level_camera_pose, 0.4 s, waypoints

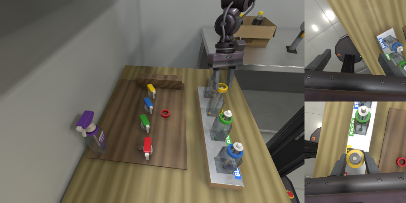R 259 367 449, 6 91 -42, -99 0 -13, 40. L 363 236 52, 0 100 0, -74 0 67, 110. Base. Camera 562, -1 70 71, 100 2 0
R565592362506591458401500487040 L591559263500600500426500567110 B500500500

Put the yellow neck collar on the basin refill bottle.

R565594362506591458401500486032
